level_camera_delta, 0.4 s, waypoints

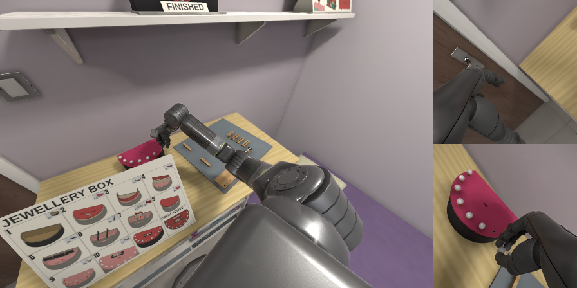R -235 495 496, 1 100 0, -86 1 52, 6, tips 15 36 124, 24 57 126, 7 58 125, -10 41 59, -21 41 54. L -735 348 83, 1 100 -1, 35 -1 -94, 96, tips 15 13 123, 23 -104 125, 6 -106 126, -10 -40 66, -21 -39 59. Base. Head -47 43. Camera 629, 1 70 72, 100 -2 0

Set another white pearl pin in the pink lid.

R446522516501501501494t501505498i499497499m500498499r500500500l501500500 L499500500t500500500i500498500m500500500l500500500 B500500500
